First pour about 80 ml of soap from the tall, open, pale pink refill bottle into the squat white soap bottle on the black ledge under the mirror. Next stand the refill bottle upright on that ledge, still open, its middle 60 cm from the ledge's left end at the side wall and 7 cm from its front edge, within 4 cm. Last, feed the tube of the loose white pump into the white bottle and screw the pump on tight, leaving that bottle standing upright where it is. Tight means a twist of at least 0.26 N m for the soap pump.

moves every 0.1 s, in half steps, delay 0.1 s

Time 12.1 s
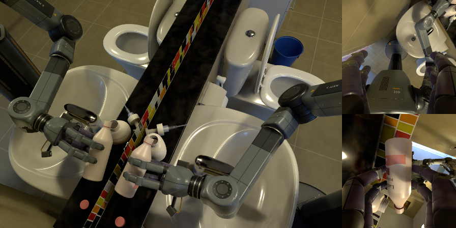C561 R468685306409524534467409476054t522464675i522537676m478536675r478463675e600685360 L576584254500600500463500593151t522588676i522412676m478412676r478588676e654530180

R500500498489500506500
hold
hold
hold
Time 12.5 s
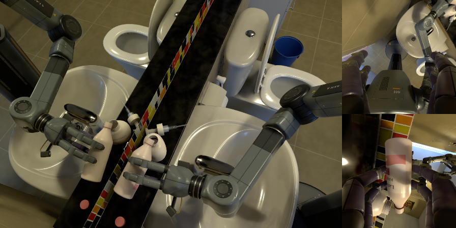C561 R467685306408523533470406482054t522464675i522537676m478536675r478463675e602685360 L576584254500600500463500593151t522588676i522412676m478412676r478588676e654530180

hold
hold
hold
hold
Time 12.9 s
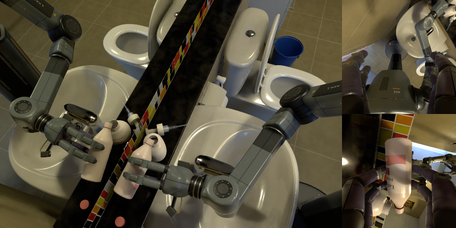C561 R467685306408523533470406482054t522464675i522537676m478536675r478463675e602685360 L576584254500600500463500593151t522588676i522412676m478412676r478588676e654530180

hold
R500492500495500503500
R500490500491500507500
R502492498
